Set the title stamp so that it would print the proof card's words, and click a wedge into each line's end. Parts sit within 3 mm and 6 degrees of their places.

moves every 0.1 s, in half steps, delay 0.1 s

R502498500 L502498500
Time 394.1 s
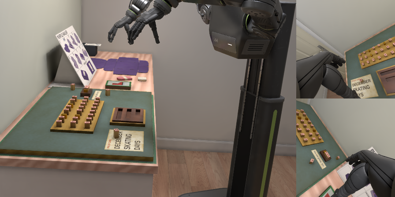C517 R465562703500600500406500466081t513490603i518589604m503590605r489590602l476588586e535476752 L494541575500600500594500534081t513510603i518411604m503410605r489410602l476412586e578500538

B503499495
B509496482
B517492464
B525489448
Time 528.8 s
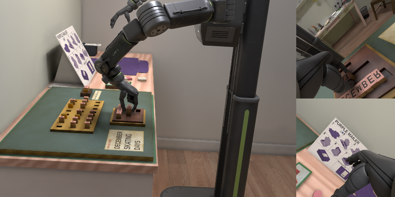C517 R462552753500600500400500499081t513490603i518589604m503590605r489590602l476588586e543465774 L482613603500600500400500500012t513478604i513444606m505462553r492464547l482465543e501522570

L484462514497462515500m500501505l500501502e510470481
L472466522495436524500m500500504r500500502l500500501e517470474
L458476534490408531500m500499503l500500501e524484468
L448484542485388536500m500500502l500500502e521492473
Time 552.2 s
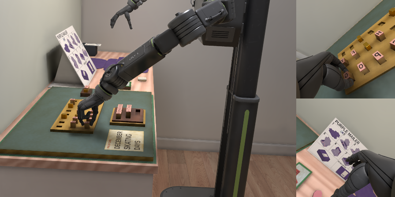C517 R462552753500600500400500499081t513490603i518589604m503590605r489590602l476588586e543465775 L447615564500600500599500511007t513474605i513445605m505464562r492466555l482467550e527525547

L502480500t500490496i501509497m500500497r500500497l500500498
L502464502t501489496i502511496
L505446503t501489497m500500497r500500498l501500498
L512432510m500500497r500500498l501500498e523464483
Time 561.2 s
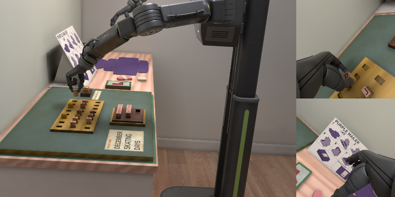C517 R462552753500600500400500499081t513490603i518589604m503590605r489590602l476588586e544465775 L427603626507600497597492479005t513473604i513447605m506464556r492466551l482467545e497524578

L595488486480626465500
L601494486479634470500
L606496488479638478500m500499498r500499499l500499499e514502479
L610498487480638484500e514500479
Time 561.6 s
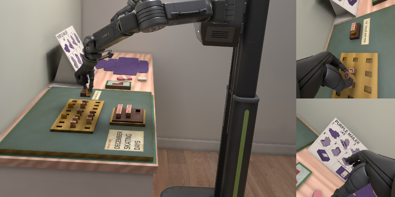C517 R462552753500600500400500499081t513490603i518589604m503590605r489590602l476588586e544465775 L441602622517596477563472427005t513473604i513447605m506463554r492466549l482467544e499520573

L611498484486638491500e522498469
L612500480493636495500e523500466
L612500478502636498500i502511497r500499499l500499500e532506458
L611500474509636496500e534506458
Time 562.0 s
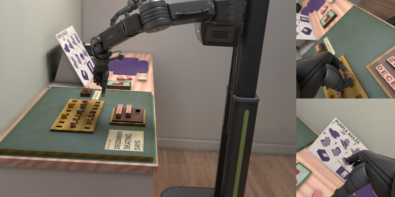C517 R462552753500600500400500499081t513490603i518589604m503590605r489590602l476588586e544465775 L457601620498593463498463407005t513473604i513447605m506463553r492466548l482466543e502520568

L611500474518636490500e533512462
L609500473523636483500e528512469
L607500473525636472500e514514487
L601500474523634466500e495498505
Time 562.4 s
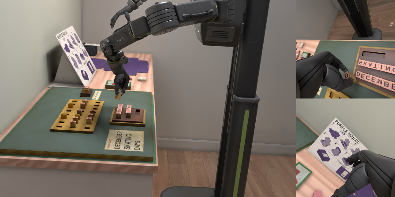C517 R462552753500600500400500499081t513490603i518589604m503590605r489590602l476588586e543465775 L473601616481596480435472429005t513473604i514447605m506463553r492465548l482465543e508520561

L591502478518624461500e475480526
L580504481512608463500e462468541
L558510485508580470500e464476541
L539516490504554479500e469492537
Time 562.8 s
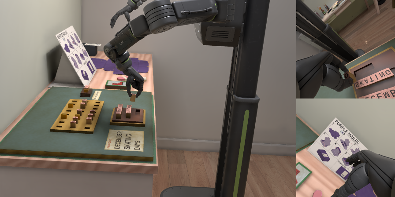C517 R462552753500600500400500499081t513490603i518589604m503590605r489590602l476588586e543465775 L487602613492600499402492482005t513473604i514447605m506463553r492465548l482465543e506519563

L523528493
L511538496
L505540497
L502534498
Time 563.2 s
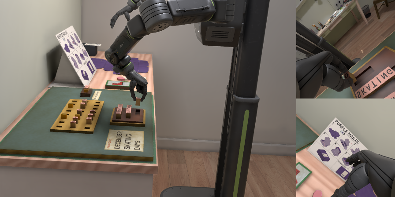C517 R462552753500600500400500499081t513490603i518589604m503590605r489590602l476588586e543465774 L491606612499600501400499499005t513473604i514447605m506463553r492465548l482465543e503518567

L502522500
hold
hold
hold
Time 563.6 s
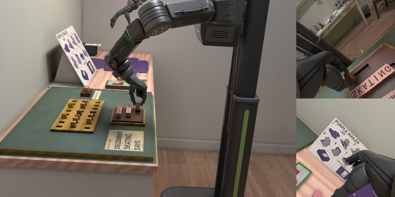C517 R462552753500600500400500499081t513490603i518589604m503590605r489590602l476588586e543465774 L491610612499600500400499500005t513473604i514447605m506463553r492465548l482465543e502521569

hold
L502500500
L503502503
L505506505500498502500
L507508505
L507512503500498500500
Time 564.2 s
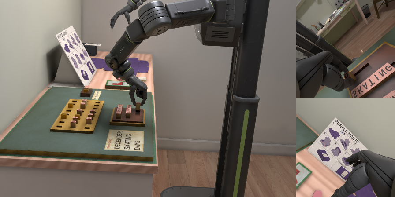C517 R462552753500600500400500499081t513490603i518589604m503590605r489590602l476588586e543465774 L491611613499600501400499499005t513473604i514447605m506463553r492465548l482465543e502521569

L502514502501500496500
L498514502501500494500
L498514502501500494500
L498512502
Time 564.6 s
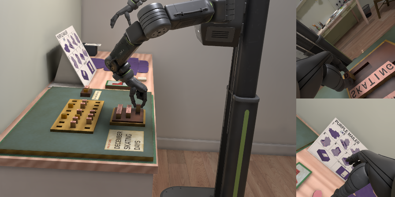C517 R462552753500600500400500499081t513490603i518589604m503590605r489590602l476588586e543465774 L491613613501600501400501499005t513473604i514447605m506463553r492465548l482465543e502523570

L500508502500500498500
L502504502500500498500
hold
L502500500
